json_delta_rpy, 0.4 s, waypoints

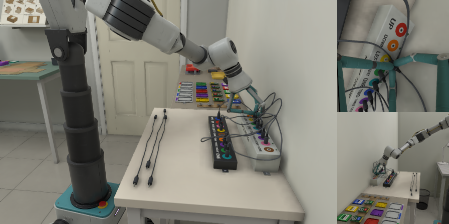R 728 60 65, 50 12 -86, 85 8 51, 4, tips 0 -5 162, 9 3 169, -10 4 168. Base. Camera 611 -817 426, -24 90 -38, 97 25 0

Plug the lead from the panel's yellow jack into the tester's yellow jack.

{"arm": {"position": {"x": -6.8, "y": -1.8, "z": -3.7}, "rotation": {"roll": -0.4, "pitch": 1.9, "yaw": 0.3}, "grip": 0.00, "thumb": {"thumb_x": 0.0, "thumb_y": 2.6, "thumb_z": -0.4}, "index": {"index_x": -13.9, "index_y": -6.0, "index_z": -8.6}, "middle": {"middle_x": 12.9, "middle_y": -5.6, "middle_z": -8.3}}, "base": {"forward": -0.2, "left": 0.0, "turn_left": 0.0}}
